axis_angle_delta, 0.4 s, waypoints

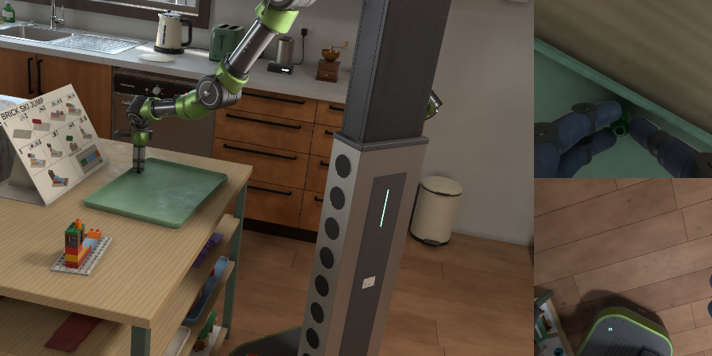R 307 -570 98, 4 -6 -100, -83 -56 0, 126, tips 0 -75 146, 12 74 147, -12 74 147. L 620 384 29, 0 0 -100, 91 -42 0, 6, tips 0 13 145, 12 -10 147, -12 -12 146. Base. Camera -1173 1130 814, 75 -54 -38, -54 -83 12

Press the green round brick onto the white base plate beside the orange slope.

right position: 0.0 0.0 0.0; rotation: -0.29 -0.96 0.01 0.1
left position: 0.0 0.0 0.0; gripper: 0.0; thumb: 0.0 -1.0 -0.5; index: 0.0 0.8 -0.4; middle: 0.0 0.8 -0.3
base: 0.0 0.0 0.0
